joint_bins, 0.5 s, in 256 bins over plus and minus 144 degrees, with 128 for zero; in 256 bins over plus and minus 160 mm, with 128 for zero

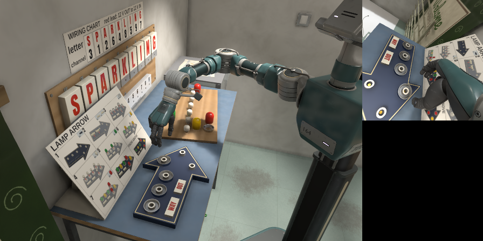R joints 73 81 -73 109 91 -54 -5, 508 -309 142, 1 1 -100, 85 53 2, 62, tips 15 8 124, 24 85 125, 6 85 126, -10 39 65, -22 39 59. Torso joints 703. Base. Camera 809 443 758, -37 -75 -55, -90 43 3

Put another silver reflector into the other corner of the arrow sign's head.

129 128 129 128 129 127 128 164 128 128 128 128 128 128 128 128 128 128 129 129 128 128 128 128 128 128 128
